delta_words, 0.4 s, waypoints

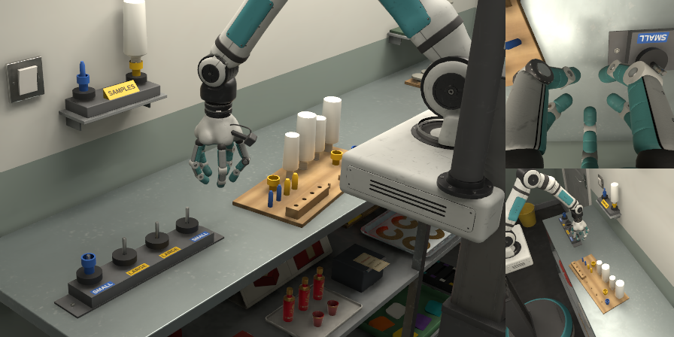R -50 738 1535, 2 100 1, -99 2 12, 47, tips 0 -31 146, 30 -10 147, 18 25 146, -18 26 146, -30 -9 147. Base. Camera 865, 2 42 91, 100 -4 0

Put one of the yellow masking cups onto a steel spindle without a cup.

R right 96 down 9 away 118 ccw 16 tipright 3 open 1t500500500i501500500m501500500r500500500l500500500
